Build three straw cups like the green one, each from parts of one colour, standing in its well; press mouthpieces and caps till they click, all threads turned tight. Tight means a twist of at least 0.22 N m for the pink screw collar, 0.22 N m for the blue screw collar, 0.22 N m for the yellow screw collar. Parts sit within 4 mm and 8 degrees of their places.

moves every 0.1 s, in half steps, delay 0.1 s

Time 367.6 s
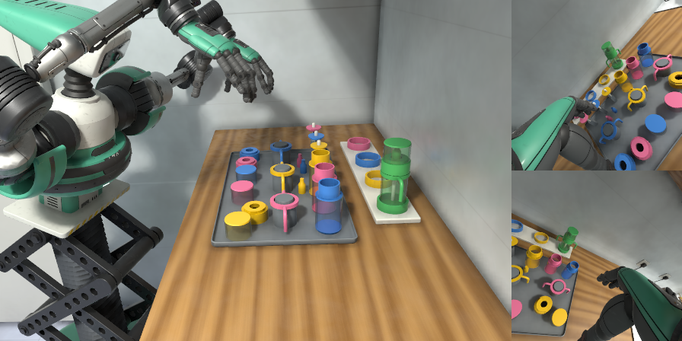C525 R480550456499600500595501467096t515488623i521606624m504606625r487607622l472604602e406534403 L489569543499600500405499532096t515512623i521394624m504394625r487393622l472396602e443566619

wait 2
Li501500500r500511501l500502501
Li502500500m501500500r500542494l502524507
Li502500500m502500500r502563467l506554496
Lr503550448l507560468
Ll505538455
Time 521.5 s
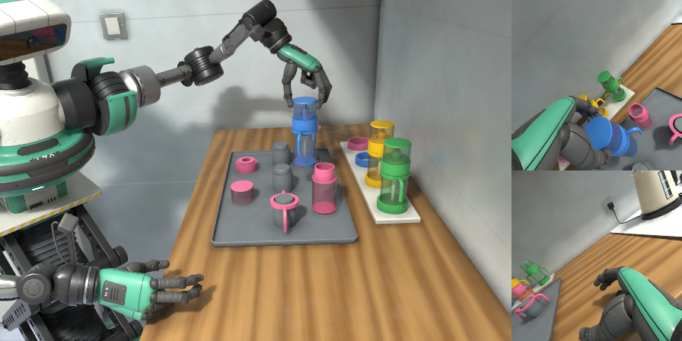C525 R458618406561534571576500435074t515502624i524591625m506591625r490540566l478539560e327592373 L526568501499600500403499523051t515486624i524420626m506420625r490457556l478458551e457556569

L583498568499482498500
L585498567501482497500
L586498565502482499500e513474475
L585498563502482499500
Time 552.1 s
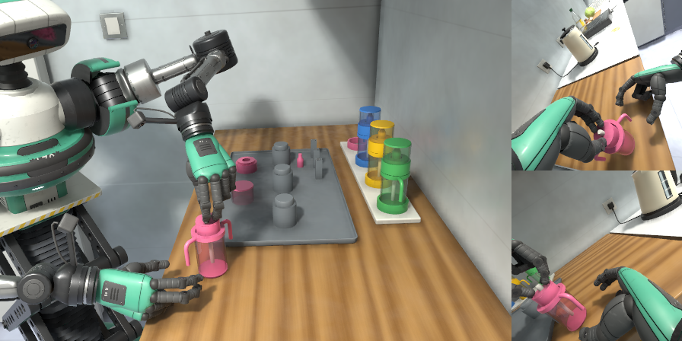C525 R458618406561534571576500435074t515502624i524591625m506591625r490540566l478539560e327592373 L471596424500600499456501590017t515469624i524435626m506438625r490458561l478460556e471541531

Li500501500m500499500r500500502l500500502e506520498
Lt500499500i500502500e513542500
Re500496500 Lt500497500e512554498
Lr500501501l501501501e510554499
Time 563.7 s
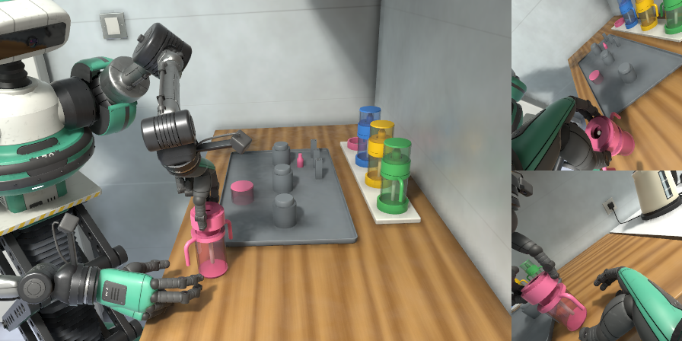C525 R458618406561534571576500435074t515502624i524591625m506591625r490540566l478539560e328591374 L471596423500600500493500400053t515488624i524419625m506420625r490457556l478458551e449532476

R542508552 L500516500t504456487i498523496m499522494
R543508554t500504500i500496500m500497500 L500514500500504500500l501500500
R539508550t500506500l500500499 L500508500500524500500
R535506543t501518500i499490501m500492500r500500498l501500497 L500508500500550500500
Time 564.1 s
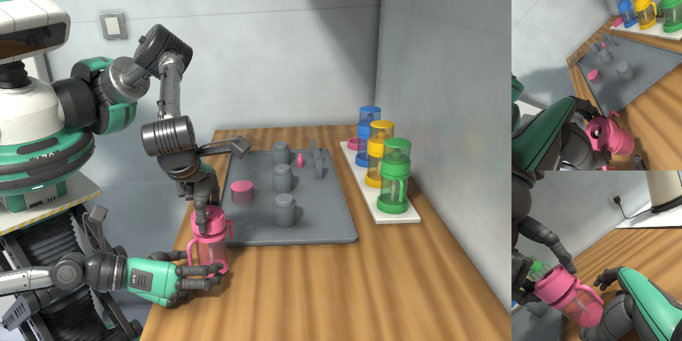C525 R467620417561534572576500435070t515504624i524589625m506590625r490540566l478539560e336600379 L471598423501600500490500401052t515487624i524420625m505421625r490457556l478458551e449533476

R523506524t500504500i500495500m500496500r500500501l501500500 L499508498500576500500
R509502508i500492500m500492500r500500501 L499508498500594500500e516470543
Rm500490500l500500501 L497508499501602502500e534484558
Ri500495500m500495500 L497506497501604502500e538490565
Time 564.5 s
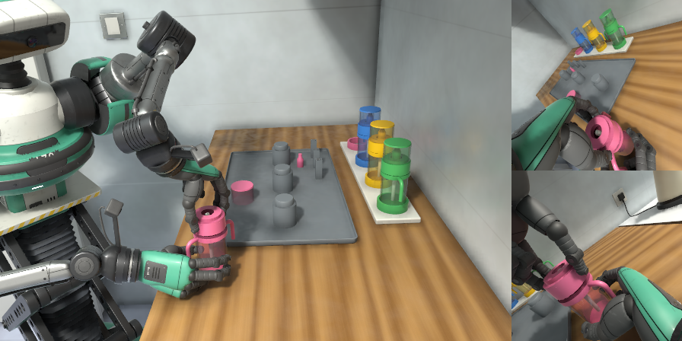C525 R471621422561534571576500435056t515510624i524581625m506582625r490540566l479539560e341605383 L471598423501600500437500422052t516487624i524419625m505421625r490457556l478458551e451527482

Rt500503500i500499500m500499500 L497506497500604500500
Rt501520498i499492499m500493498r500500498l500500499 L495506497498604501500t502457487i498524495e527482577
Rt502535493i498484497m500485496r500500497l500500497 L496506499500604500500
Rt503543488i498479496m499480494r500500497 L496506499500604500500
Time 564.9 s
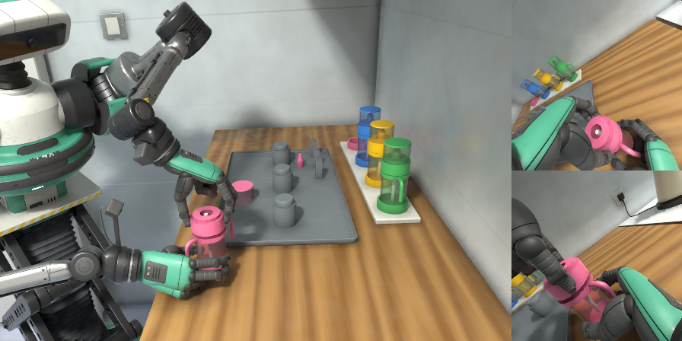C525 R471621422561534571576500435052t515512624i524579625m506579625r490540565l479539559e341605383 L471598423500600500401500487052t515487624i524419625m505421625r490457556l478458551e458524497

Rr500500497l501500497 L494506500500604500500t502458487m501521494e530510593
Rt504543487i498477495m499478493r500500497 L494506502500604500500
Rr500500497l501501498 L494506502501604502500t503459488i498523496
Rm500479494r500500497l500500498 L497506503501602502500e524540581
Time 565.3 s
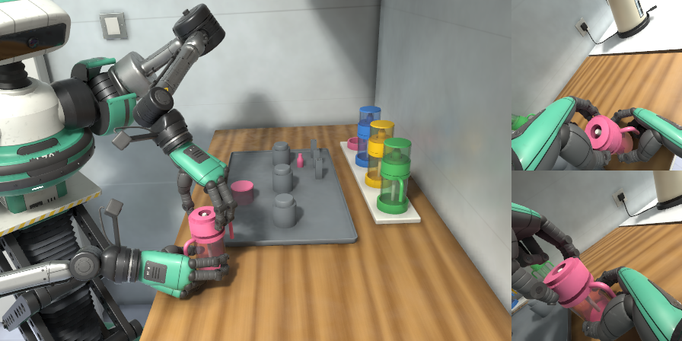C525 R470621422561534571576500435050t515512624i524577625m506578625r490540561l479539555e341605383 L471599423501600500419501559052t514487624i524419625m506420625r490457556l478458551e464526516

L497506503499596503500t504460489i497522496m499521495
Ri498480495r500501497l500500498 L497504503498590501500t504461489m499520495
Rt504542488i498481496m499481495l500501498 L497504503500586500500t504462490i498521496e522564529
Rt504539489i497482496m499482495 L499504503500586500500e526582515
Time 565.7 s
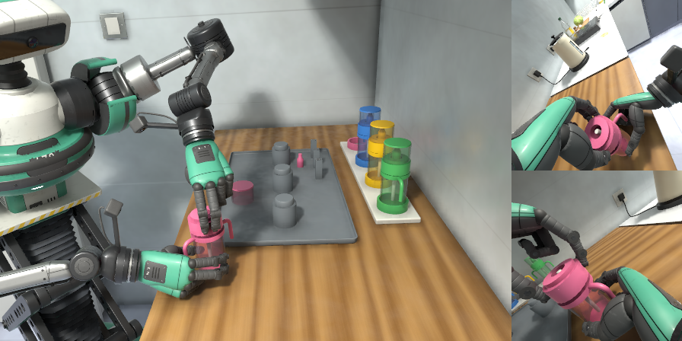C525 R470621422561534571576500435050t514512624i525576625m507577625r490540558l479540553e340605383 L470599423501600500475500597052t513487624i524419625m505420625r490457556l478458551e468535529

R502502499t504537491i497484497m499484496r500501499l500501499e503502501 L501506504501588502500e524584496
Rt504536491l500501499e502496499 L502506506501592502500
Rr500501499 L499506504501596502500
Rr499501499l500501499 L499506503502600499500
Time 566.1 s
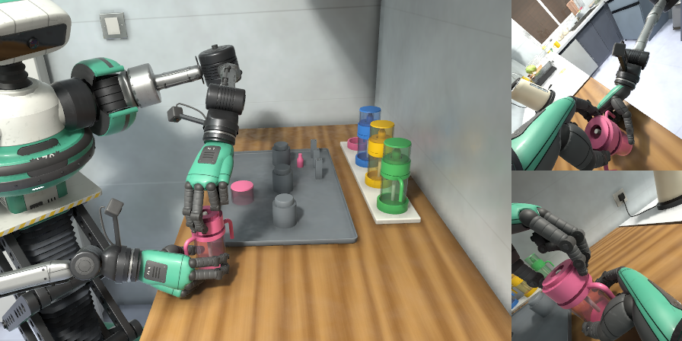C525 R471621422561534571576499435051t514511624i524577625m506577625r490541557l478541551e341605383 L471599424501600500539500592052t513487624i524419625m505420625r490457556l478458551e473550529

Rr499501499 L499506503502602499500
L499506503501604502500e495518405
Rt505537491i498483497r500501500 L501508502503604501500
L499508503502604499500t506462490i498521496e476502392
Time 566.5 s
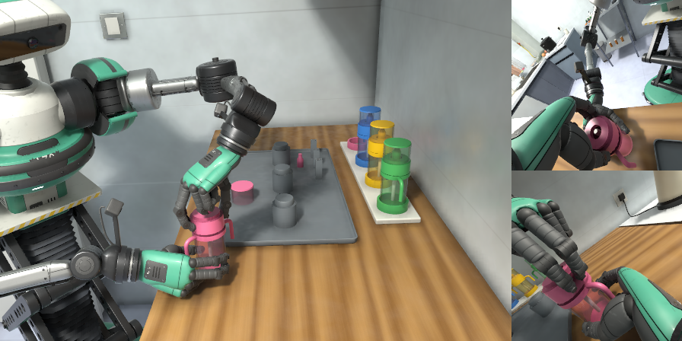C525 R471621422561534571576499435051t514511624i524577625m506577625r490542556l478542551e341605383 L471599424500600499591500541052t513487624i524420625m505420625r490457556l478458551e473555513

L498508501502600499500e467494399
L499508503503586501500e466494414
L499508503503566501500
L501506502502536499500
